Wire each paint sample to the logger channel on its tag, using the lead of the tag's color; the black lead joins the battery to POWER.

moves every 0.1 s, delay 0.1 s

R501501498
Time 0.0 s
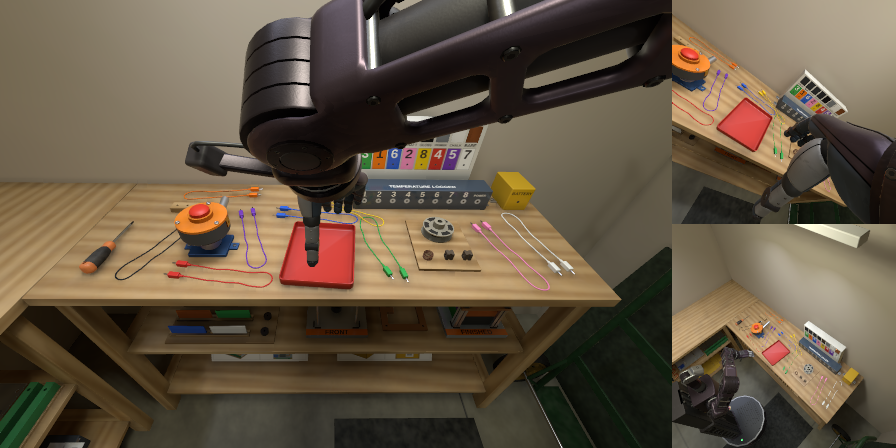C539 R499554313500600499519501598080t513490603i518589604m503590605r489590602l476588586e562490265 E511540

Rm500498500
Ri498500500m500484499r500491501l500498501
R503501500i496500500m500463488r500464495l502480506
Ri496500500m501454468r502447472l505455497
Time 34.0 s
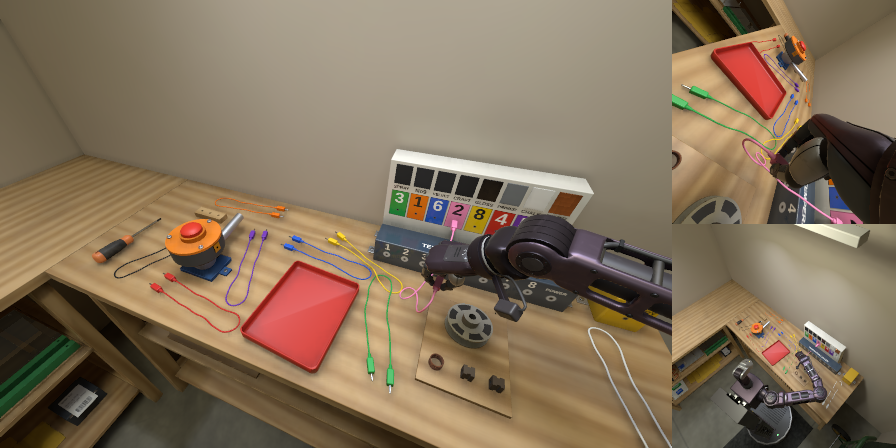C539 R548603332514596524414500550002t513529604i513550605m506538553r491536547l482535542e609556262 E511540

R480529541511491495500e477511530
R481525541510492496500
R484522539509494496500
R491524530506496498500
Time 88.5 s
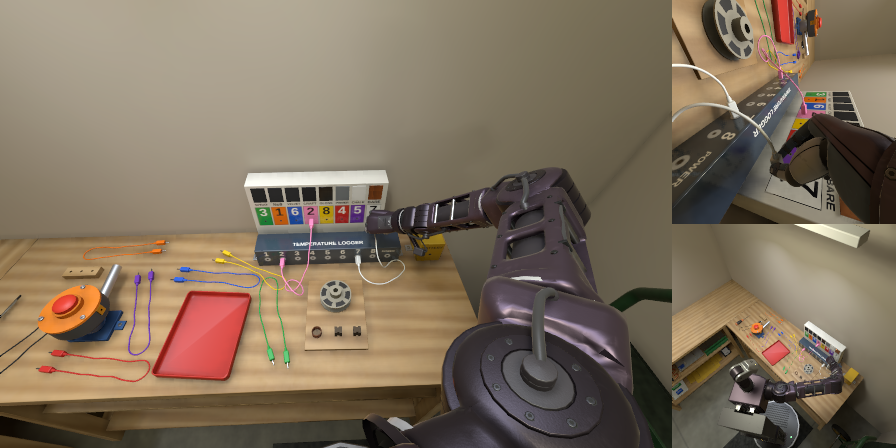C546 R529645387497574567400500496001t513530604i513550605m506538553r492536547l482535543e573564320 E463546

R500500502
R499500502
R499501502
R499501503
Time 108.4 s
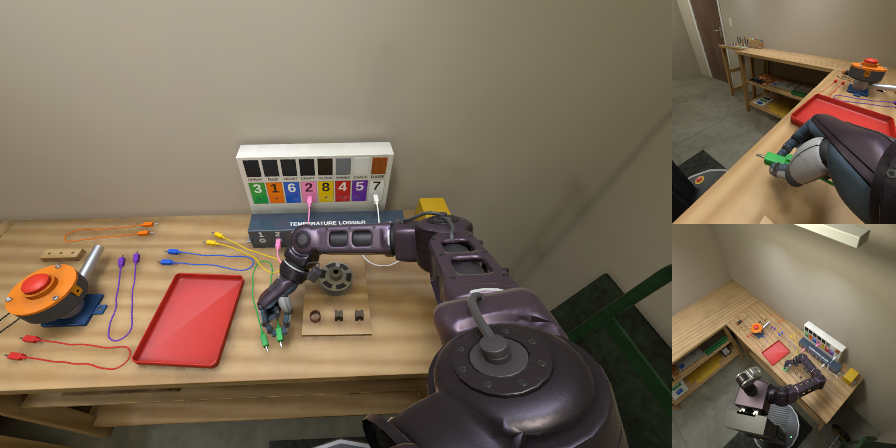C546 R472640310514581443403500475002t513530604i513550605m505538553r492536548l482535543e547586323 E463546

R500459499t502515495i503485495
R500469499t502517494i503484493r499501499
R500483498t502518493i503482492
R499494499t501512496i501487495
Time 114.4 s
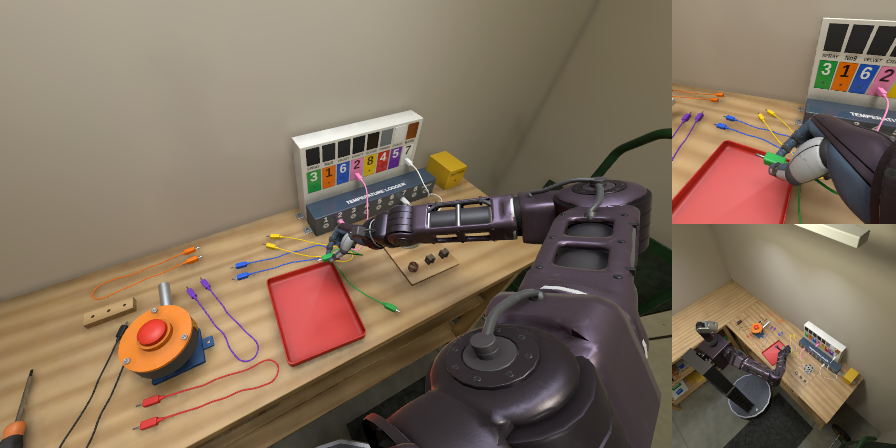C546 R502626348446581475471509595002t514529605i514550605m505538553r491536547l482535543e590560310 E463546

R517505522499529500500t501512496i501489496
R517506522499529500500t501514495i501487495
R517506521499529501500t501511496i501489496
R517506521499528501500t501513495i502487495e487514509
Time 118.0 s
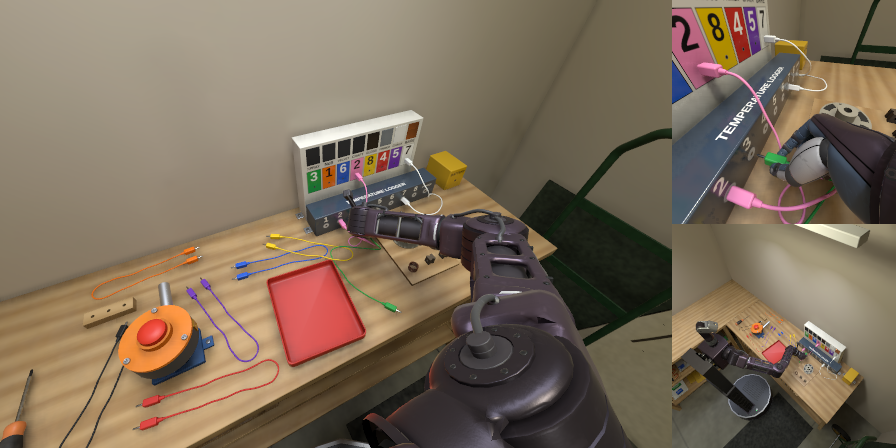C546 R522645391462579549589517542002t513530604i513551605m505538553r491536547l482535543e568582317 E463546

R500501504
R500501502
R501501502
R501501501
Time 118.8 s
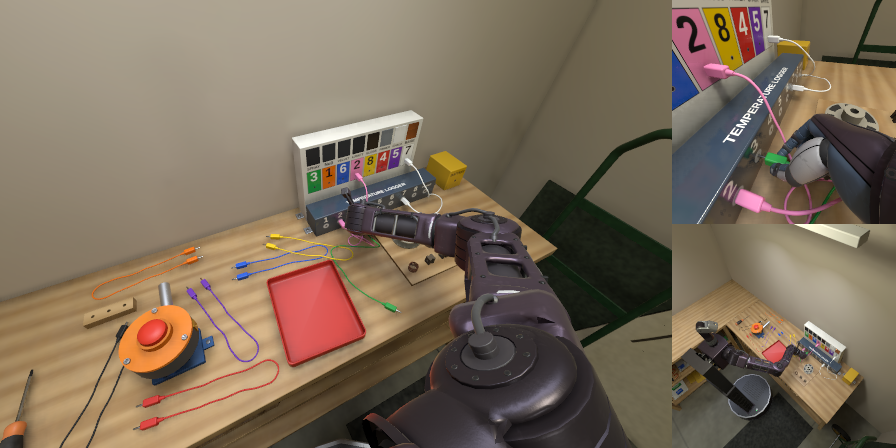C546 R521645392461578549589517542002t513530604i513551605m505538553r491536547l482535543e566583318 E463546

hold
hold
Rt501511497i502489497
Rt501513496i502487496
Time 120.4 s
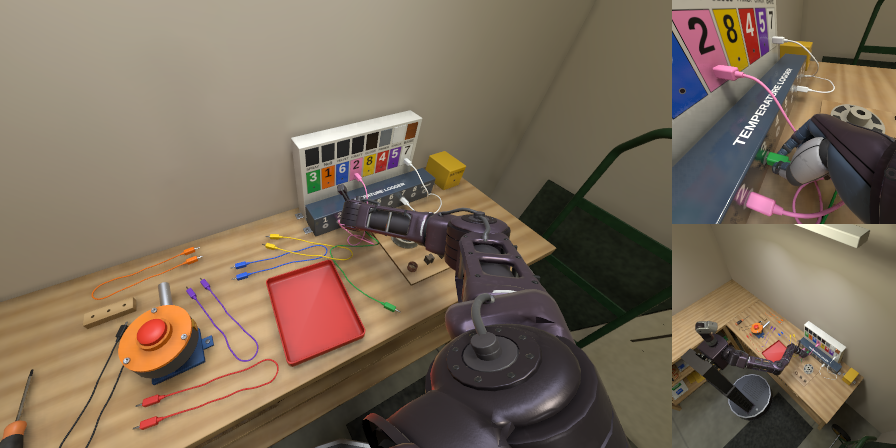C546 R518644396462579549589517542000t511532604i513551606m505538553r491536547l482535543e562584320 E463546

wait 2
R499501501
R500501501
R501501500
R501501499
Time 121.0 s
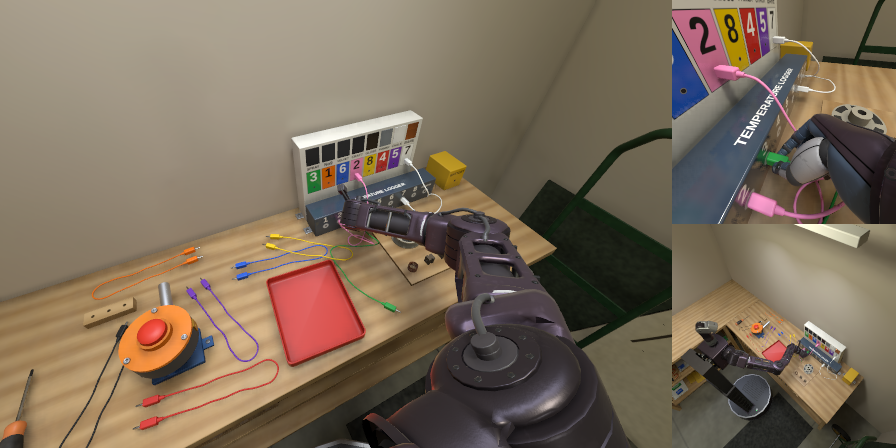C546 R519644396462579549589517542000t511532604i513551605m505538552r491536547l482535543e563584320 E463546

hold
hold
R501501499
Rt504524488i505473486m500500502r500500501l500500501
R502501499500500500500t502507497i502489496m500499506r500498505l500499503
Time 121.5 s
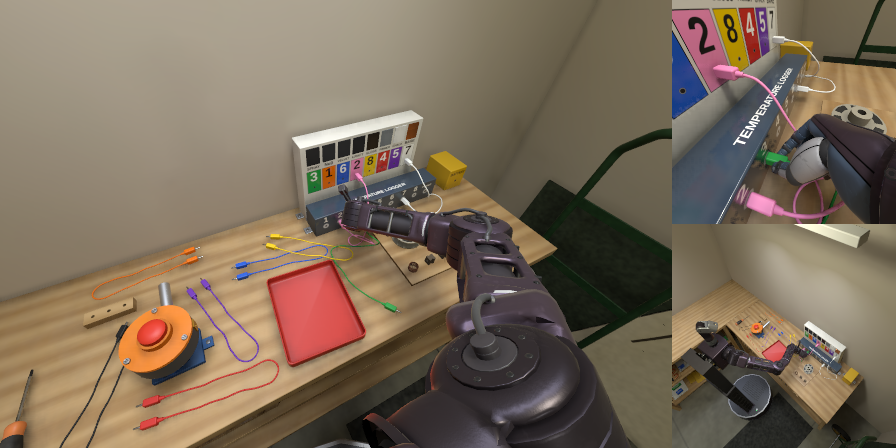C546 R519644395462579549589517542000t512532604i513551606m505538552r491536547l482535543e563584319 E463546

R502501498t501494500i500502499m500500506r501497506l501497505
R503501496t500492501i499504500m500499507r500498506l501498505
R505502493t500493501
R507503490i499502500r500500502l500500502
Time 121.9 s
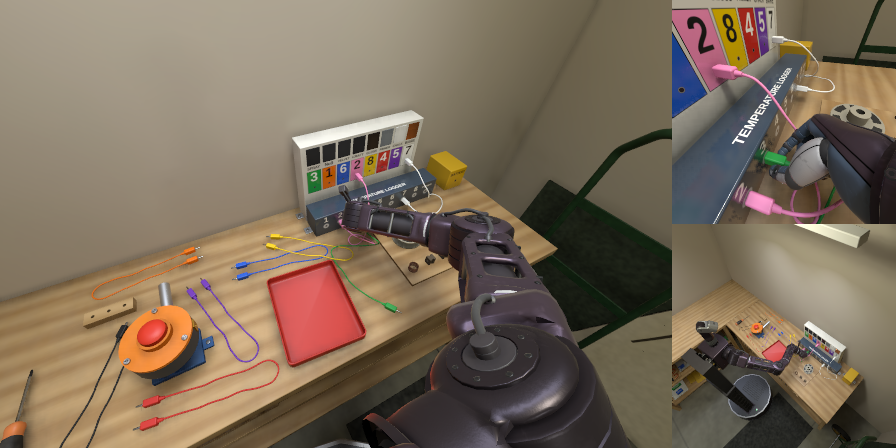C546 R520644394462579549589517542007t513526604i513554605m505537560r492534554l482532548e564583319 E463546

R507503490t500499500m500500502
R505502494t500501500i500499500r500500501l500500501
Ri500499500
hold
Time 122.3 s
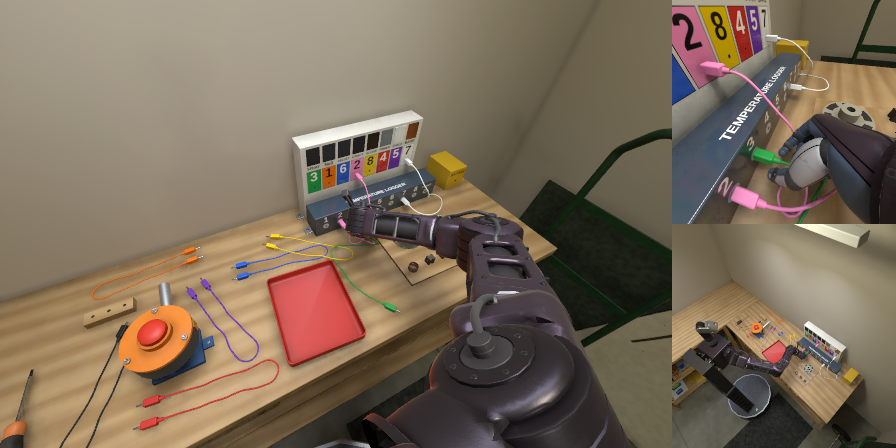C546 R521645391462579549589517542008t513524605i513555605m505536563r491534555l482532550e567583318 E463546

hold
Rt500506500i501495500
hold
Rt500506500i500495500
Rt500506500i500495500
Rt500506500i500495500
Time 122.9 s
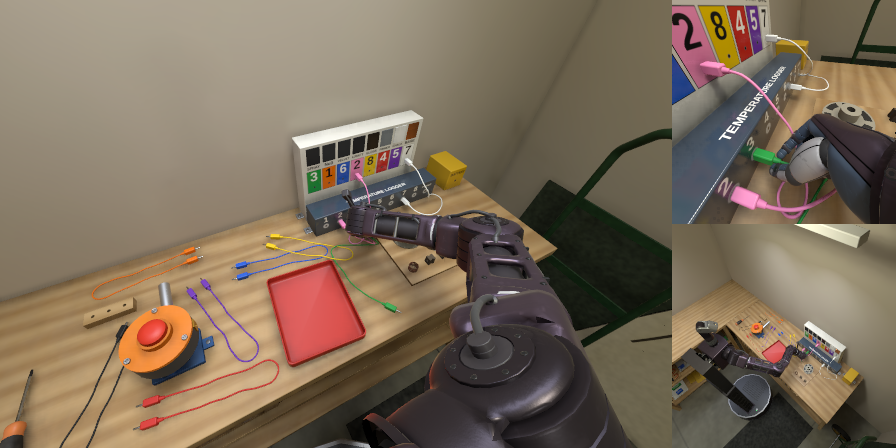C546 R521645391462579549589517542001t513530605i513550605m505536563r491534555l482533550e567583318 E463546

Ri501494500
Rt500508498i501492498m500500499
Rt501515495i502485495m500500497r500500498l501501498
Rt502521492i504480492
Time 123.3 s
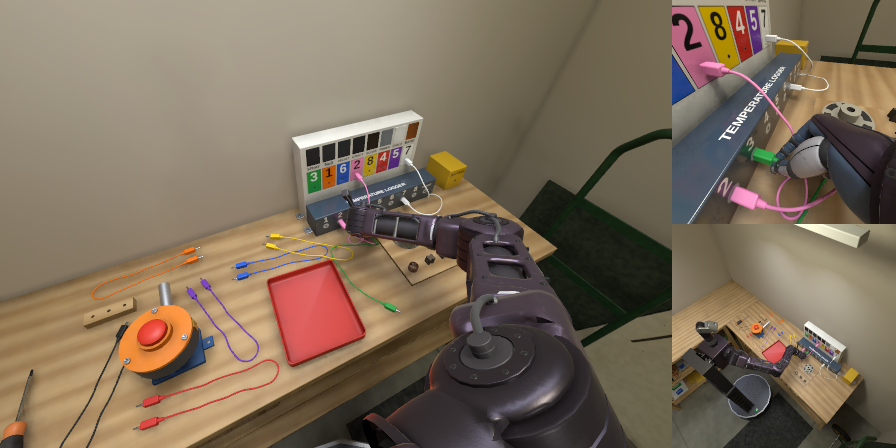C546 R521645391462579549589517542000t512533606i513547606m505536562r491534555l482533549e567583318 E463546

Rt502521492i504480492m500500497r500500497l501500498
Ri504480491m500500497l500500498
Rt502521491i504479491r500500498l500500498
Rt502522491m500500497r500500498l500500498
Rr500500498l500500498
Rm500500497r500500498
Rr500500498l500501498
R501501501m500500498r500501498
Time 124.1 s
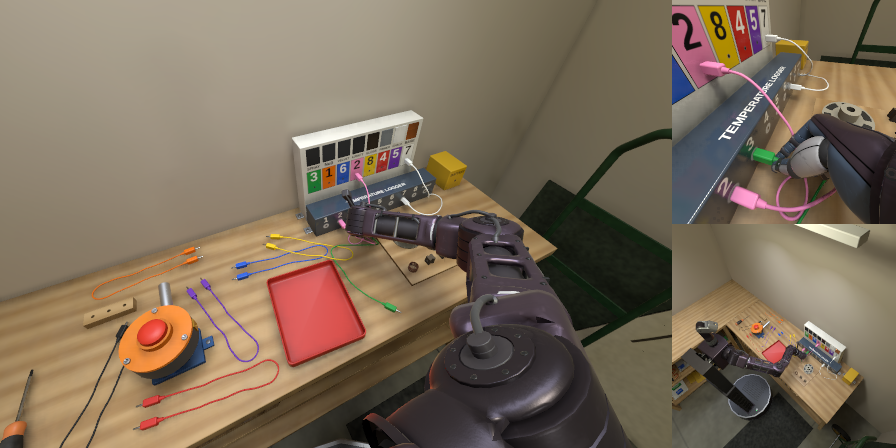C546 R521645391462579549589517542000t512534605i513547606m505537555r492534550l482533545e567583318 E463546

R498501504
R495500507
R494499509t504521491i504478490m500501499r500501499l500501499
R493499511
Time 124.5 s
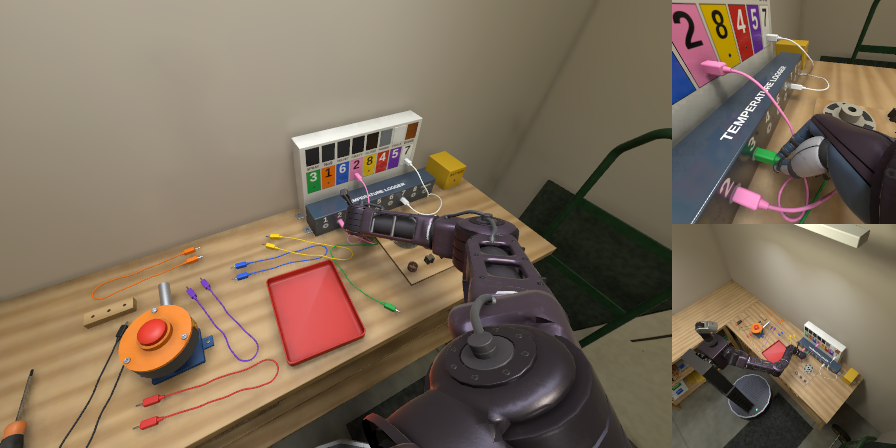C546 R520645393463579548589517542000t510535605i513547606m505537554r492534548l482534544e565584319 E463546

R493499511
hold
hold
R493498511
R491498513
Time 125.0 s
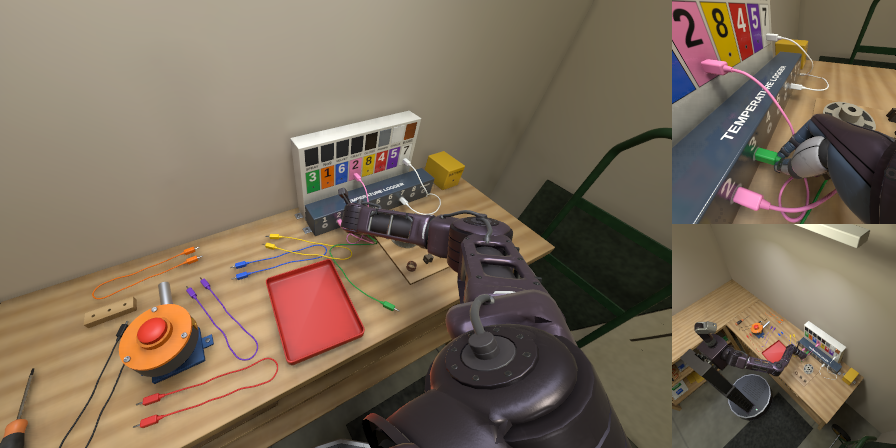C546 R519646394463580548590517541000t509536605i513547606m505538553r492535547l482535543e563585320 E463546

hold
R492498512
R496499507
R500500502
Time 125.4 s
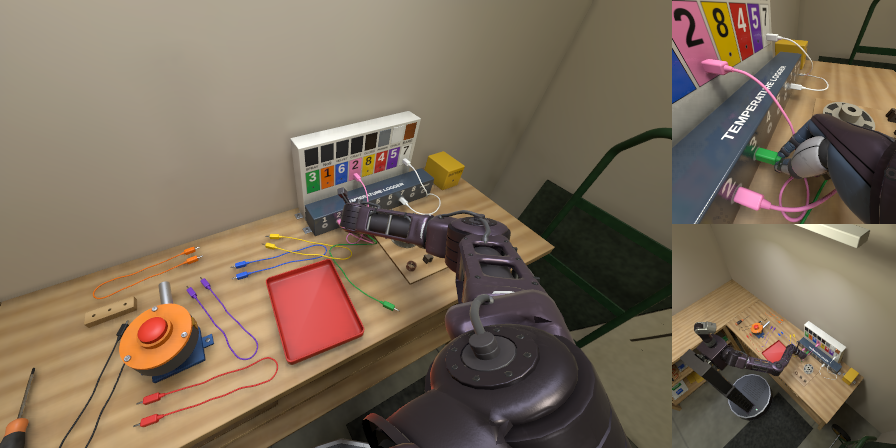C546 R519646394464580548590517541000t509536604i513548607m505538553r492535547l482535543e562585321 E463546

R502500501
R502500500
hold
hold
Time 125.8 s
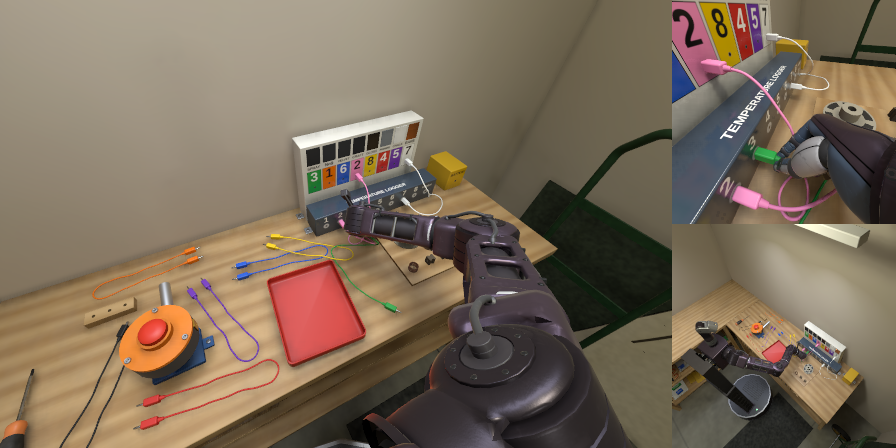C546 R521646392463579548589517541000t510536605i513547606m505538553r492535547l482535543e566584318 E463546

Ri504478491r500501500
Rt503512495i502485494m500500502r500500501l500500501
Rt502497499i500499498m500499506r500499503l500499503
Rt502488500i500509499m500500507r500498507l501497505
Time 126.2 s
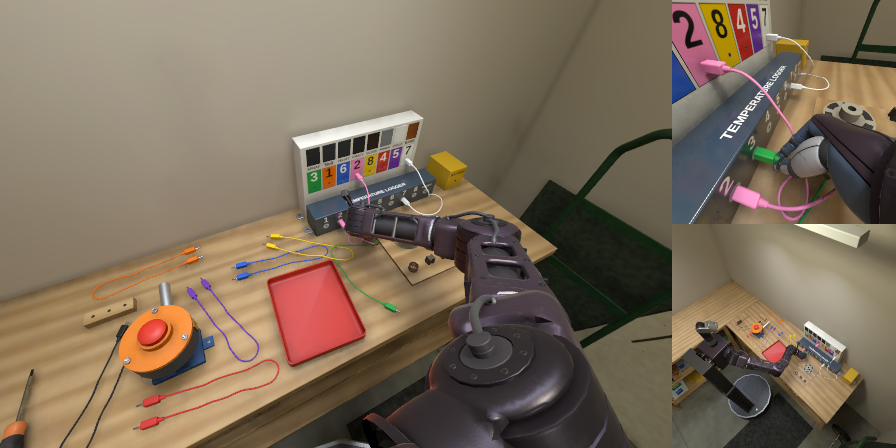C546 R521645392462579549589517542000t511535605i513547606m505538553r492536548l481535543e566584318 E463546

Rt502487500i500511499m500499506l501498505
Rt501487500i499511500m500500504
Rt500495500i499506500m500500502r500500502l500500502
Rt500499500i500501500
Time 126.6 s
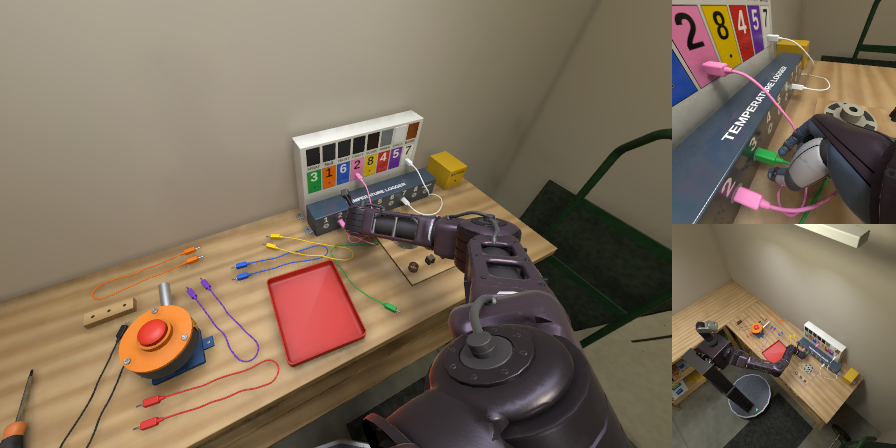C546 R521645392462579549589517542012t513522605i513557605m505537561r492533554l482533549e566584318 E463546

Rt500501500i500499500l500500501
hold
R502500498i500499500
R506491494
R510481489e508488502
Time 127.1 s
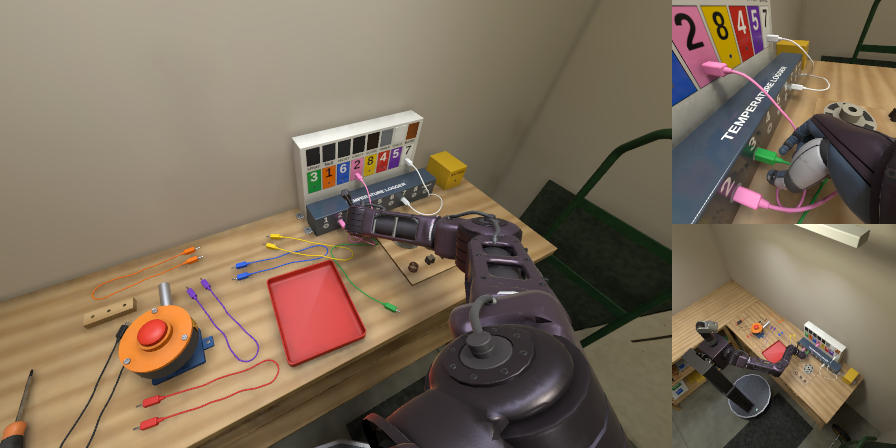C546 R521645391462579549589517542013t513521605i513558605m505537562r492533555l482533550e567584318 E463546

R511472487
R510465487
R509459488
R508456490
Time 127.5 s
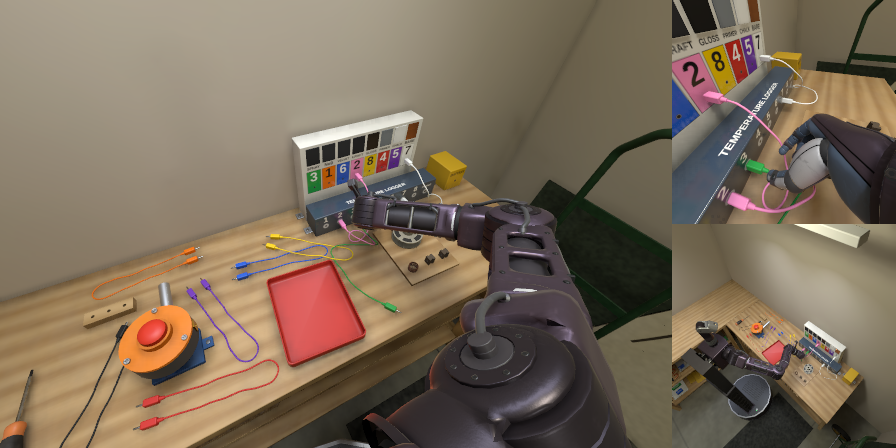C546 R524632386462579549589517542013t513521605i513557605m505537562r492533555l482533550e574576317 E463546

R506461492
R504470494e500488504
R503485496
hold
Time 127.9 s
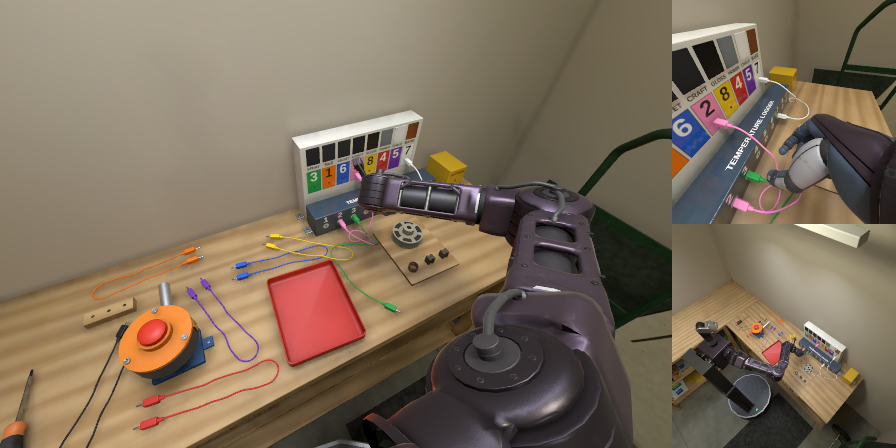C546 R526617383462579549589517542013t513521605i513557605m505537562r492533555l482533550e581567316 E463546

R502501500
hold
hold
B500503503
B499512512
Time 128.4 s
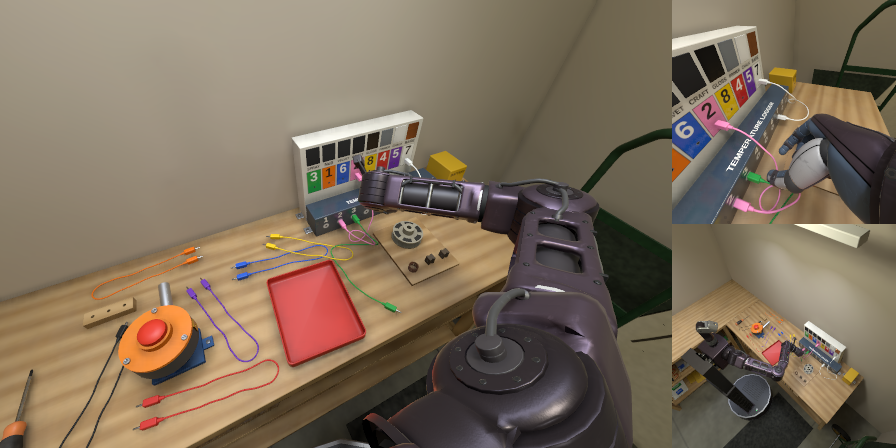C546 R526616383462579549589517542013t513521605i513557605m505537562r492533555l482533550e581566316 E463546

B498525525
B497537538
B495546549
B494555555
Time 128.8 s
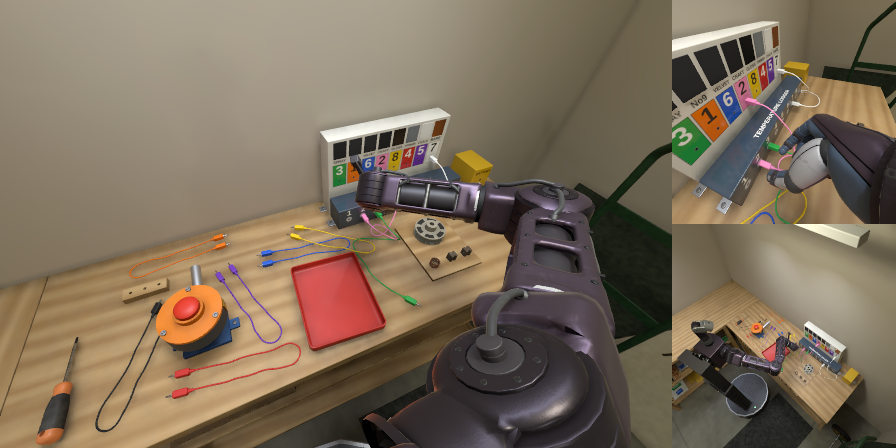C546 R523616383461578549589518542013t513521605i513557605m505537562r492533555l482533550e578567317 E463546

B494560559
B494562562
B494560560
B495556556
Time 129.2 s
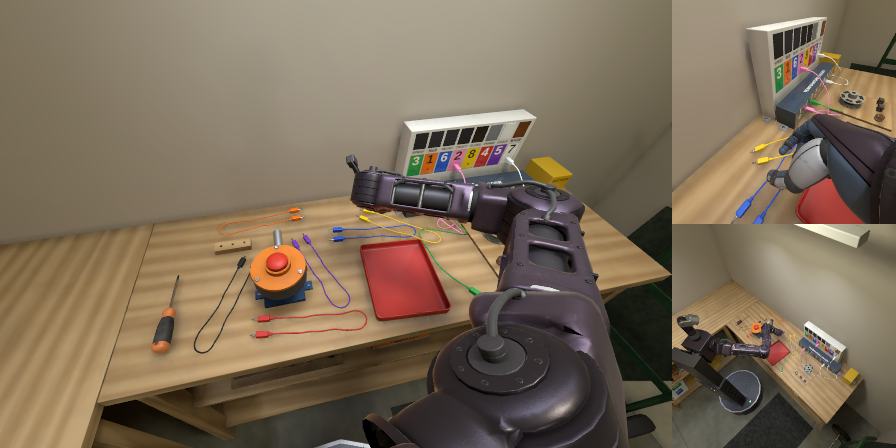C546 R522616384462579548589517542013t513521605i513557605m505537562r492533555l482533550e580568318 E463546

B496548549
B496538538
B497527527
B499514515
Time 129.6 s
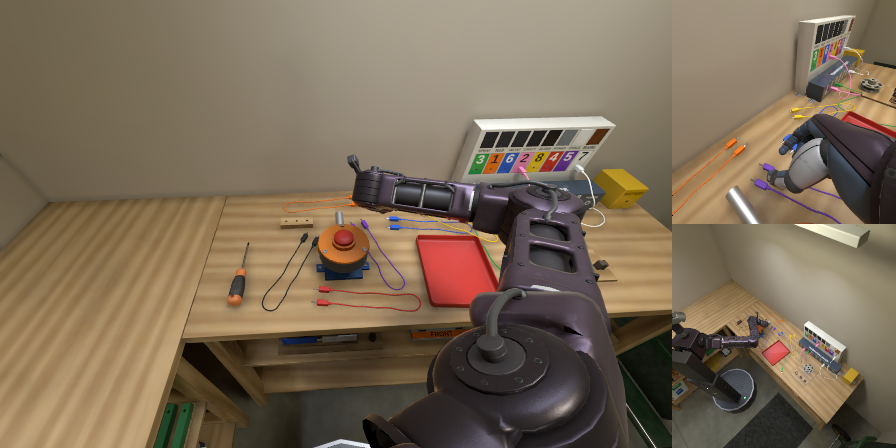C546 R523616384462579549589517542013t513521605i513557605m505537562r492533555l482533550e577568319 E463546

R503500500
hold
hold
hold
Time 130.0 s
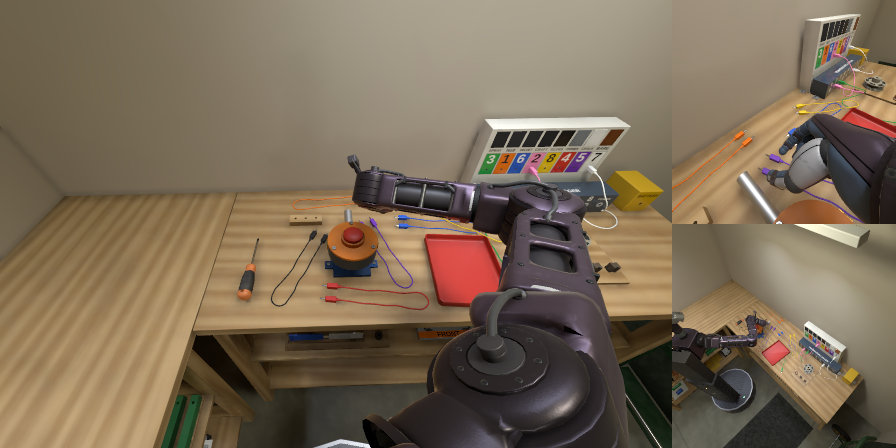C546 R522617384462579548589518542013t513521605i513557605m505537562r492533555l482533550e574568317 E463546

hold
hold
hold
hold
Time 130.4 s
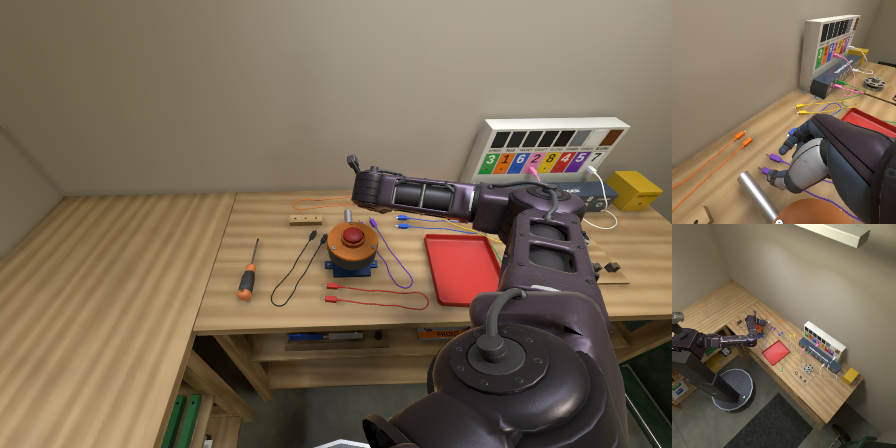C546 R522616384462579549589517542013t513521605i513557605m505537562r492533555l482533550e574568318 E463546

hold
hold
R513499493497499498500
R528500488493497495500
R541501483489496493500
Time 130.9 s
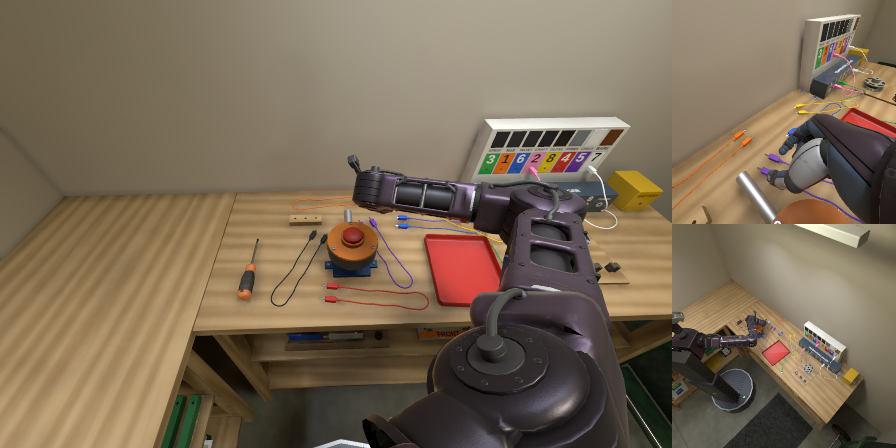C546 R524617383462580547589517542013t513521605i513557605m505537562r492533555l482533550e575567317 E463546

R548503480486495491500
R550505479485495490500
R550507479484495489500
R549507480484495488500
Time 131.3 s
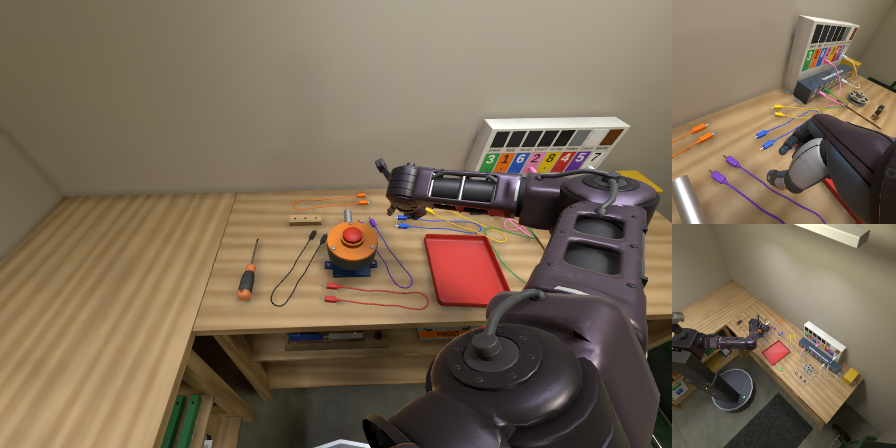C546 R543618375470591530588514545013t513521605i513557605m505537562r492533555l482533550e585557310 E463546

R550507480484495488500
R550507480484495488500
R549508480484496488500
R549508480484496488500
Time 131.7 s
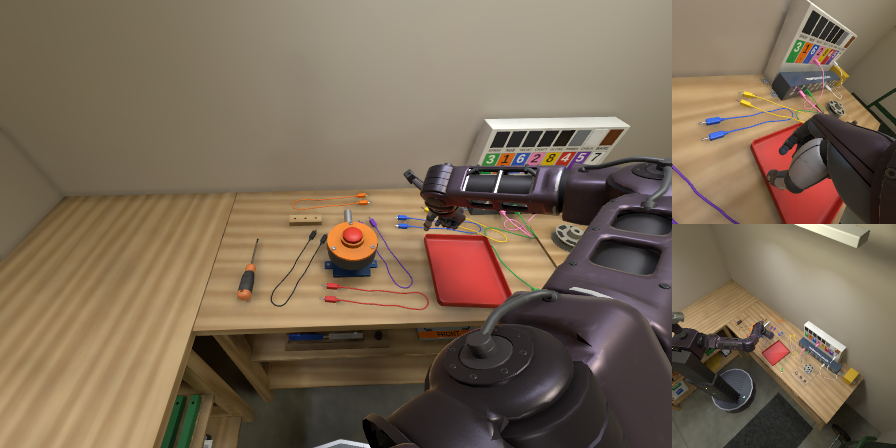C546 R565622366484599506587511549013t513521605i513557605m505537562r492533555l482533550e591548304 E463546

R549508480484496488500
R550508480484496487500
R549508480484496487500
R549509479484496487500
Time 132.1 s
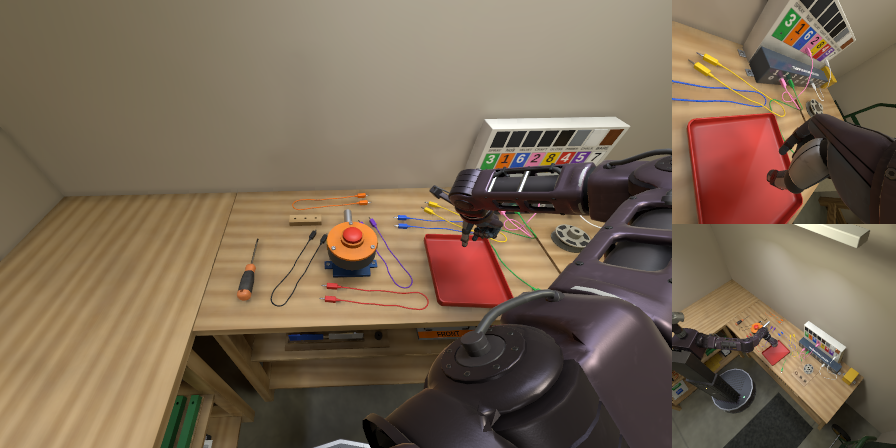C546 R586626357502599483585507552013t513521605i513557605m505537562r492533555l482533550e593544301 E463546

R549509480485496487500
R549510480485497486500
R547513480486497487500
R545520481486497487500
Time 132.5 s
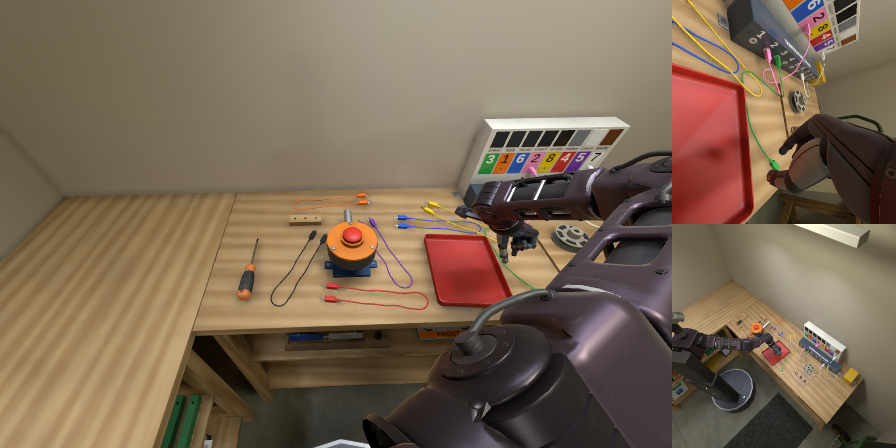C546 R608630348521590462583504555013t513521605i513557605m505537562r492533555l482533550e593544302 E463546

R541526483487497488500
R532528486490498490500
R521524490493498493500
R511515494
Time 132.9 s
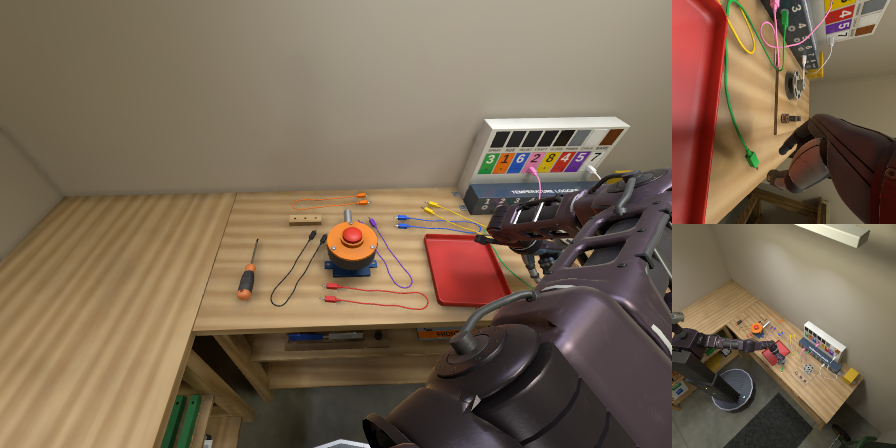C546 R625639341536577448582501558013t513521605i513557605m505537562r492533555l482533550e591553304 E463546

hold
R499501499500500499500
hold
hold
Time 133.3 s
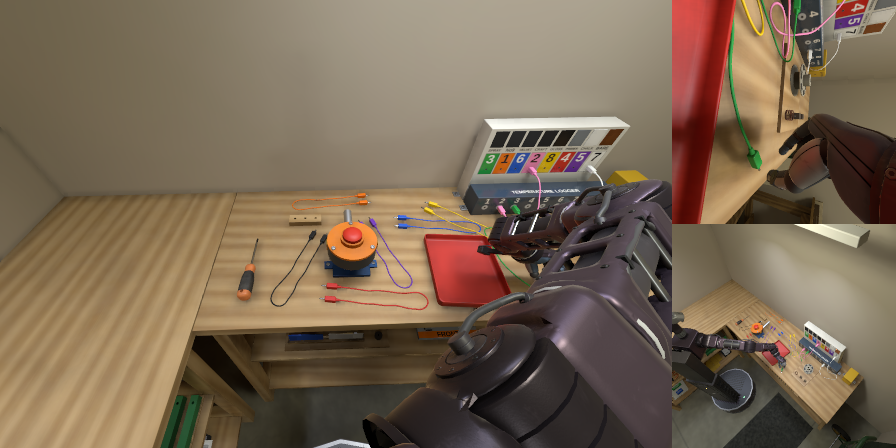C546 R629643339539574446581500559013t513521605i513557605m505537562r492533555l482533550e590557305 E463546

hold
R499499500
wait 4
R497498499
R496498499
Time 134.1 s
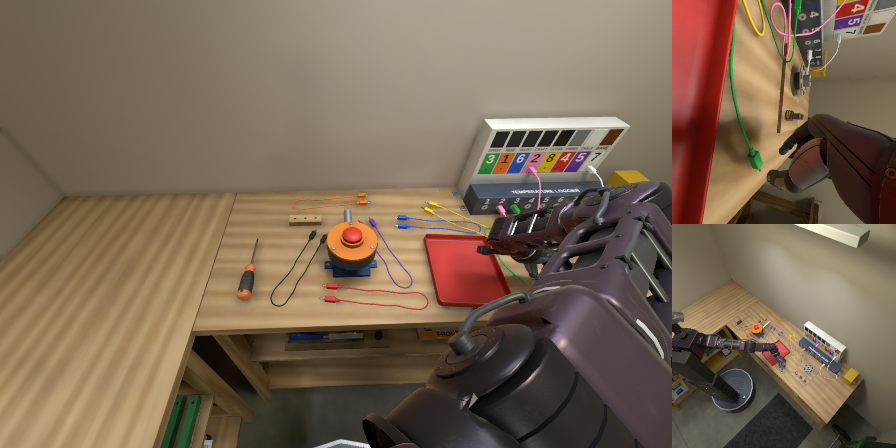C546 R628643339539574446581500559013t513521605i513557605m505537562r492533555l482533550e590557305 E463546

R497498500
hold
hold
hold
R501510498
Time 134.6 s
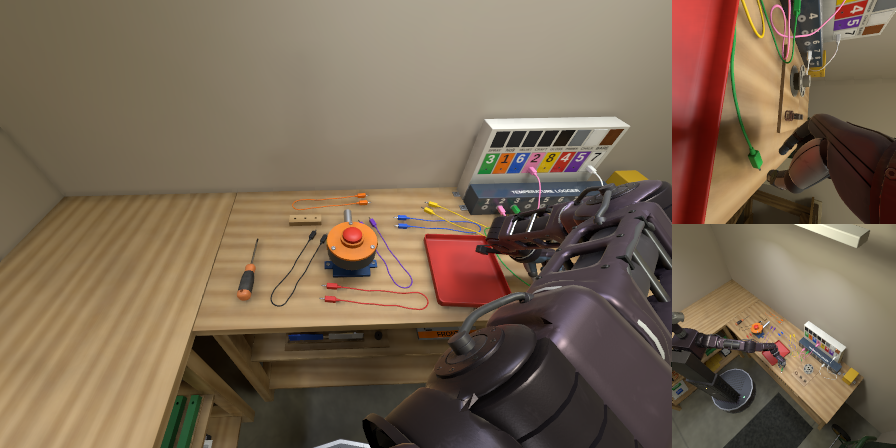C546 R628642339539574446581500559013t513521605i513557605m505537562r492533555l482533550e590557305 E463546

R503521496500501500500
R502523497
R500518499
R499509499
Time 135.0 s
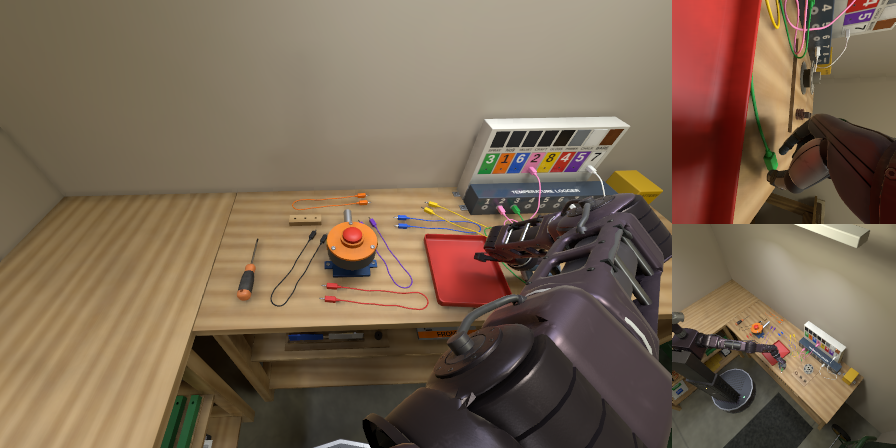C546 R629650339539574445582500558013t513521605i513557605m505537562r492533555l482533550e588562306 E463546

R499503499
R499499499501500500500
hold
hold
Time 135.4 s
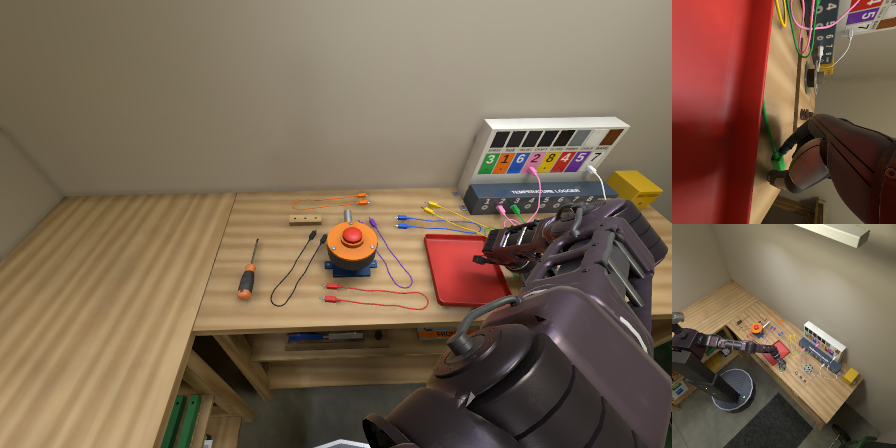C546 R629652339539574446582500558013t512521605i513557605m505537562r492533555l482533550e587565306 E463546

hold
Rt500505500i500496500
hold
Rt500505500i500496500
Rt500505500i500495500
Rt500504500
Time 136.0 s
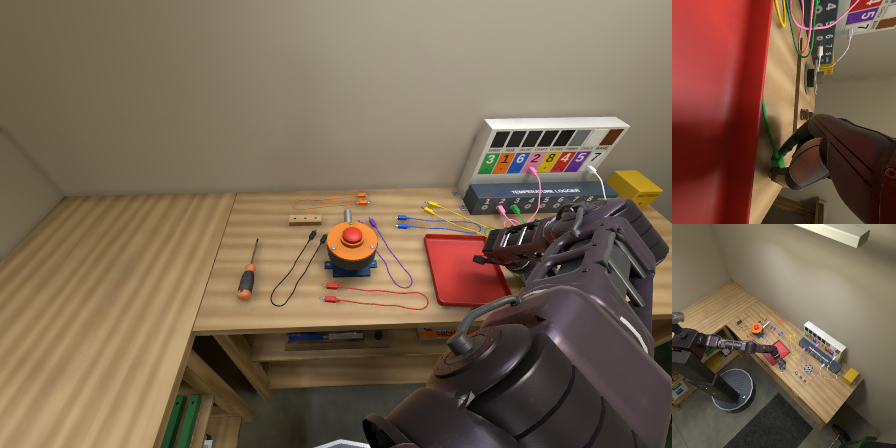C546 R629652339539575446582500558007t513526605i513554605m505537562r492533555l482533550e587565306 E463546

Rt500505500i500495500
Rt500503499i500497499
Rt501507497i501493497m500500499r500500499l500500499
Rt501511496i502489496m500500497r500500497l501500498
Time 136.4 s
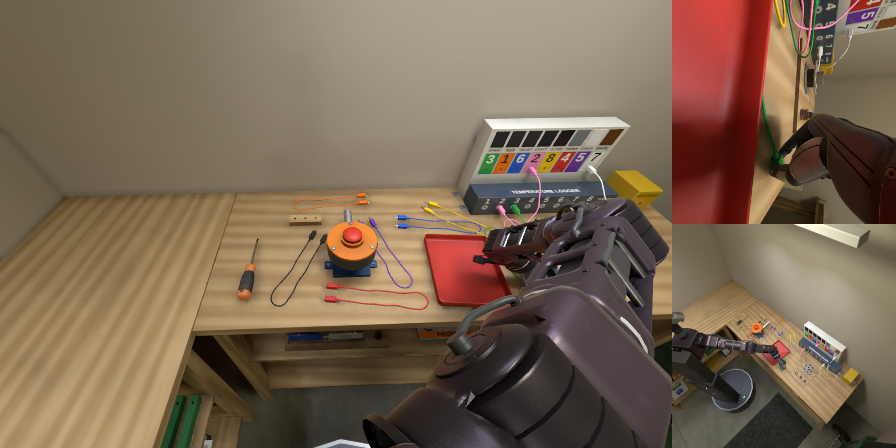C546 R629652339539575446582500558003t513528605i513551606m505537562r492533555l482533550e587564306 E463546

Rt501512496i502489496
Rm500500497r500500497l501500498
Rm500500497l500500498
Rr500500498l500500498
